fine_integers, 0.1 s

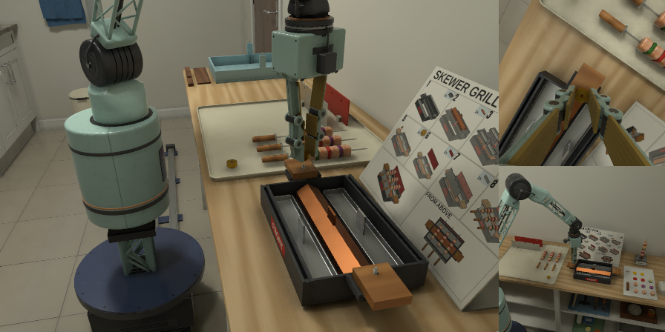R 456 -555 123, 0 0 -100, 92 40 0, 26. Base. Camera 189 -1305 482, 17 88 -45, 98 -21 -3
45641,-55537,12292,-17193,-26243,-28,2615,0,0,0

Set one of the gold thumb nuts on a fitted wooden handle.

45615,-55412,12376,-17275,-26251,-32,0,4,-8,-1
